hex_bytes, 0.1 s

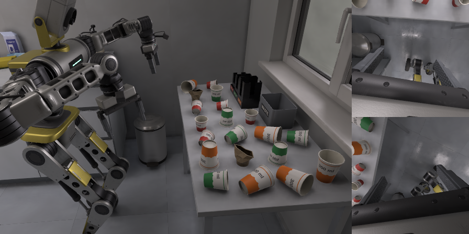R -172 440 691, 18 98 -2, -76 13 -63, 110. L -117 440 1229, 17 98 -2, -11 0 -99, 110. Base. Camera 1431, -2 51 86, 100 4 0

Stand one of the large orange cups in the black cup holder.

8008008008008008000008008008008008008000008DD807849
